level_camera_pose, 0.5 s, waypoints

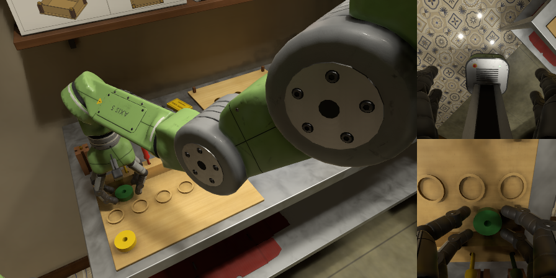R -231 519 459, 0 100 0, -89 0 -46, 40, tips 19 -28 147, 18 28 147, -18 28 146, -18 -28 147. L -199 335 69, 0 100 0, 39 0 92, 126, tips 18 74 147, 18 -74 147, -18 -74 147, -18 74 147. Base. Camera 554, -4 63 77, 100 6 0
R442630365500600500411500454040t500500500i500500500m500500500r500500500 L450584267500600500539500592126t500500500i500500500m500500500r500500500 B500500500

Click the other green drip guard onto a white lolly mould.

R442633365500600500411500454000t500523493i500471491m500471491r500530490
